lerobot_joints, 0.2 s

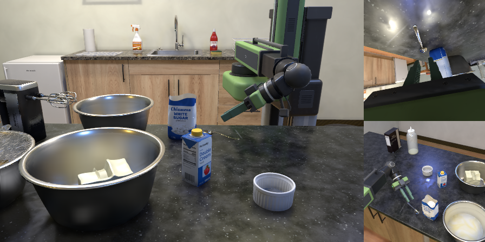R joints -86 115 -51 -112 107, 268 528 80, 70 -41 -59, 51 86 0, 23. Torso joints 590. Camera 505 1467 396, -8 -94 -33, -100 9 -1
{"j1.pos": -86.4, "j2.pos": 114.7, "j3.pos": -50.8, "j4.pos": -111.6, "j5.pos": 106.8, "grip.pos": 21, "t1.pos": 590.3}

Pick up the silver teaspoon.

{"j1.pos": -86.4, "j2.pos": 115.1, "j3.pos": -50.9, "j4.pos": -111.6, "j5.pos": 106.8, "grip.pos": 21, "t1.pos": 562.4}
